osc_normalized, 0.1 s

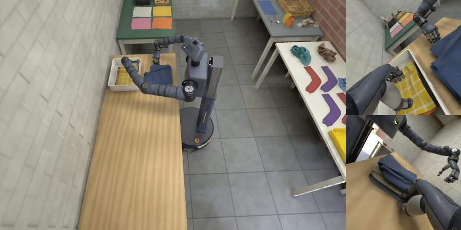R 441 -378 19, -4 42 -91, -9 90 42, 0, tips 14 40 124, 22 49 125, 4 48 124, -12 51 122, -28 53 109. L 636 -109 177, 4 1 -100, -26 97 0, 58, tips 15 -10 124, 21 -83 125, 4 -83 125, -12 -84 121, -27 -85 109. Base. Camera 51 1102 1423, 8 -52 -85, -99 -15 -1

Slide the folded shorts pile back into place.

[0.003, -0.033, 0.007, 0.000, 0.000, 0.000, 1.00, 0.000, 0.000, 0.000, 0.000, 0.000, 0.000, 0.000, 0.000, 0.000, 0.000, 0.000, 0.000, 0.000, 0.000, 0.000, 0.000, 0.000, 0.000, 0.000, 0.000, 0.000, -0.20, 0.000, 0.000, 0.000, 0.000, 0.000, 0.000, 0.000, 0.000, 0.000, 0.000, 0.000, 0.000, 0.000, 0.000, 0.000, 0.000, 0.000, 0.000]
